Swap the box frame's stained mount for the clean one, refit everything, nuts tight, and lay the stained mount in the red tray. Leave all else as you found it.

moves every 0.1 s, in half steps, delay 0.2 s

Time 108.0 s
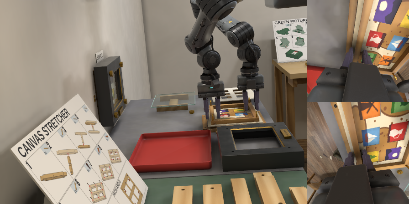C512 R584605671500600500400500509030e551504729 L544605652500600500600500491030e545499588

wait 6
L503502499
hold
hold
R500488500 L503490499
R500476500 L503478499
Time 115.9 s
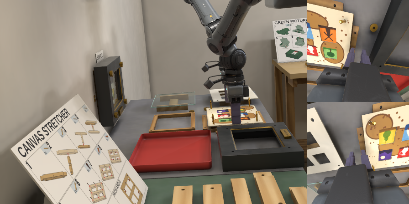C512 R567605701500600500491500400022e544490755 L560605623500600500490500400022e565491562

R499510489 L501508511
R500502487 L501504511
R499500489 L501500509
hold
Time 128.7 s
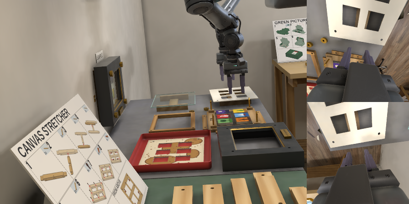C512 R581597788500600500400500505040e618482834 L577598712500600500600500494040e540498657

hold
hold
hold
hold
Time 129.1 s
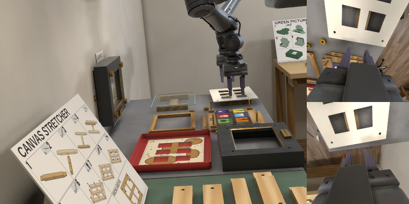C512 R581598788500600500400500505040e618482834 L577598711500600500600500494040e540499656

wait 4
R499512496 L498514499
R500526494 L499526502
R502534494 L499534502
R501534496 L501534504
R500528494 L500528506
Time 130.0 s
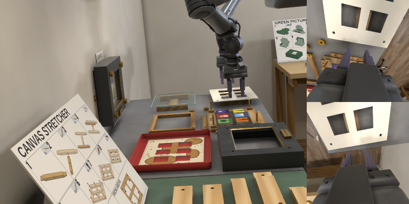C512 R581602787500600500400500505040e615484834 L577602712500600500600500494040e541502657

R499518491 L499516510
R498508487 L500506513
R499500489 L503502511
R499498491 L501500509
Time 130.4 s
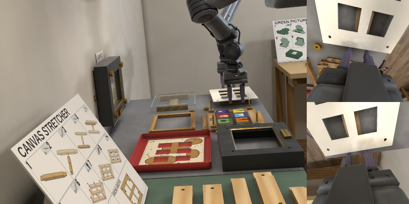C512 R581607785500600500400500505040e611487833 L577607713500600500600500494040e542504658

R499500491498500499500
hold
hold
R499484491 L501486509
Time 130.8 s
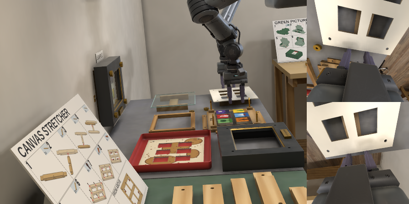C512 R581607785500600501400500505040e611487832 L577607713500600499600500494040e543504659

R499466489 L502468507
R498444480 L500444500
R496432467 L497432484e476458478
R490436438 L491434457e468454454
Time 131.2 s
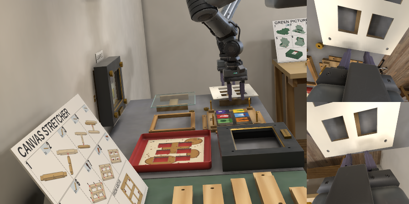C512 R581601784500600501400500505040e613485833 L577601713500600498600500494040e541501658

R486448412 L486446431e464448434
R482468391497500501500e393516466 L482466410503502499500e466456416
R482486385e373526449 L480484404e474472404
R483494383496500499500e370532434 L481494402504502499500e483480394
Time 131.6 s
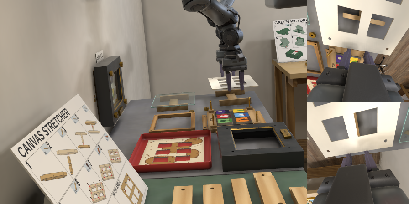C512 R578590769500600502400500506040e600486830 L574590697499600498600500494040e534491645

R485496382496502499500e375534416 L481496402504502499500
R483498381e383532406 L481496402
R483498381e392526397 L481498402503502499500
R483498381e397508383 L481498402
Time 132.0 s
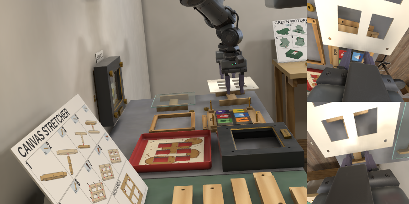C512 R574589746500600501400500507040e573493813 L569589674500600499600500493040e532487621

R481498381496500501500e408498379 L481498402
R481498381e421488372 L480498404504500501500e556504350
R485498382497502501500e437494375 L480498404504502501500e577514342
R485498382e451488375 L480498404e590506355
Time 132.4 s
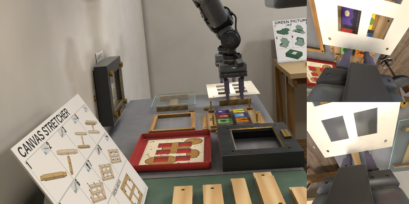C512 R571590723500600501400500508040e553493787 L565590651500600498600500491040e539484593

R484500386e463486385 L481502408e597500373
R485508407496500501500e480496412 L485510428
R490518432e493512441 L490520453
R495528463e501522469 L495528482
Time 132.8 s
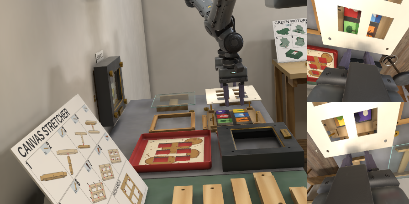C512 R568591701500600502400500509040e545492763 L561591629500600498600500490040e558485567

R498532480e504522489 L497532501
R499520489 L499520510
L499506510
R499498489
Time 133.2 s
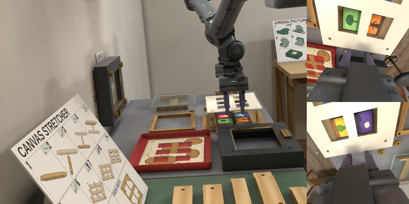C512 R567597698500600502400500509040e546495759 L560597626500600498600500491040e561487564

hold
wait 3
R501502492 L501502511
R501508492 L503508511
R501512492 L503510511
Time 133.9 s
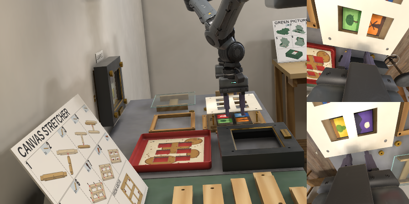C512 R567597698500600501400500509040e546496759 L560597626500600498600500491040e561487564

R499510489 L501510509
R499506489 L499506508
hold
L501498511
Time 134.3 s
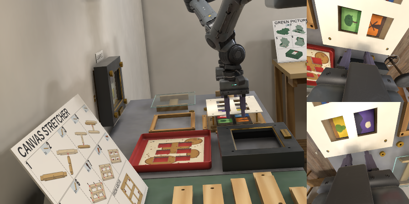C512 R567600698500600501400500509040e546497759 L561600626500600498600500491040e561488565

hold
L501500511
R499508491 L499510510
R499520491 L499520510e504518501
R501528490 L501526511e509526499
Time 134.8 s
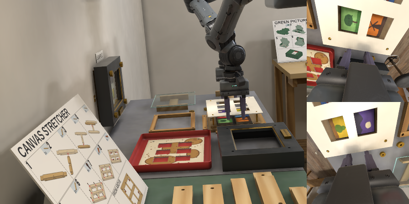C512 R567600698500600501400500509040e546498759 L561600626500600498600500491040e560489565

R501530490 L501530509e508526502
R499526489 L499526508
R499518491 L499516510
R499508491 L499506510
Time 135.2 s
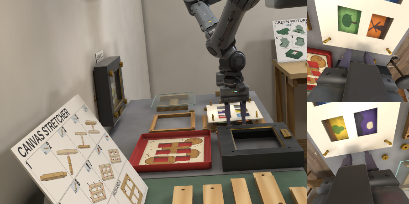C512 R567606698500600501400500509040e548502759 L561607626500600498600500491040e562494565

L501502511
hold
hold
R501498498 L500498500
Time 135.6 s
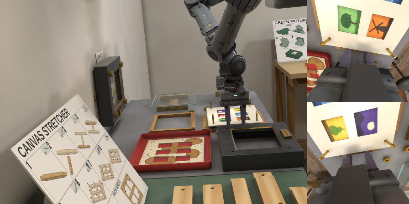C512 R567608698500600501400499509040e548503759 L561608626499600498600500491040e561495566

R501494504 L498496493
R499478508 L497478491
R500458506 L500458494
R499444504 L499444497
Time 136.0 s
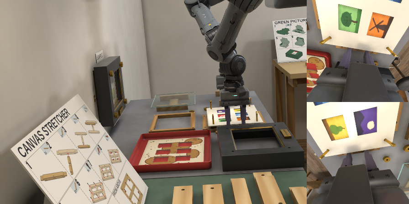C512 R567606699500600500400500509040e548501761 L560606625500600500600500491040e563493564

R497440501e487458507 L496442501
R487454494 L476454509
R475470486500500500490 L453470521500500500490
R462486482 L430484535e450486539
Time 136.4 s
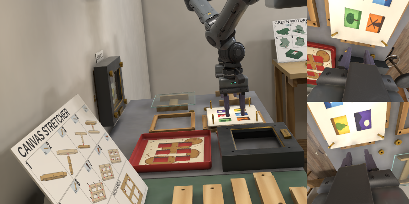C512 R566595699500600500400500509040e546494762 L558595625500600500600500491040e564488561

R453494477 L415494542
R450498474 L406500546
R450500474 L406500546
R448500473 L406500546
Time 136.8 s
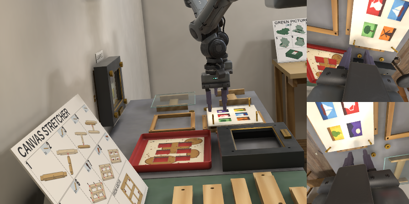C512 R556593694500600500400500509030e545491759 L541593634500600500600500491030e553486572

R448500473 L404500545
R450500474 L406500546e456496566
R450500474 L406500546
R448500473 L406500546
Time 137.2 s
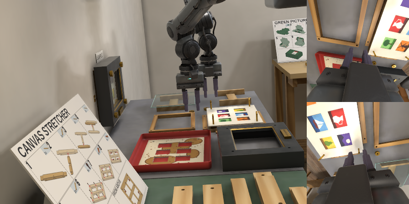C512 R545593688500600500400500509030e544491754 L520593644500600500600500491030e543486585

R448500473500500500500 L408500546500502500500
R450500472e499492462 L408500544
R453504475 L411504543
R462522480 L428522534
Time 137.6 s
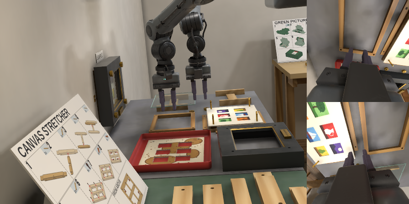C512 R534593682500600500400500509030e544490746 L499593655501600500599499490030e536487602

R475540488 L452540525
R490546493 L478546510
R497540497 L493540502
R498522499 L499524497
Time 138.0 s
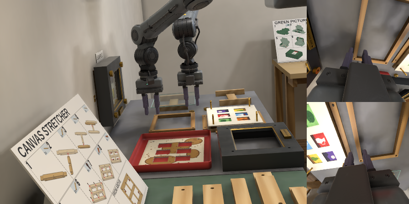C512 R528600679500600500400500509030e545494740 L488600660501600500599499490030e534493616

R499506502
hold
hold
hold
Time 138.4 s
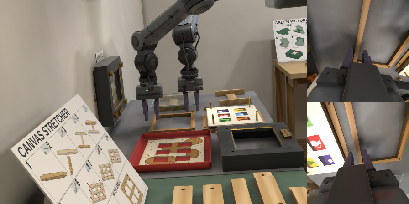C512 R528603679500600500400500509030e546496739 L488603660500600500599500490030e534495617

R500518500 L498518499
R499536502 L498536499500498500500
R502542501 L502540501
R500536500 L501534503
R498520499 L497520501
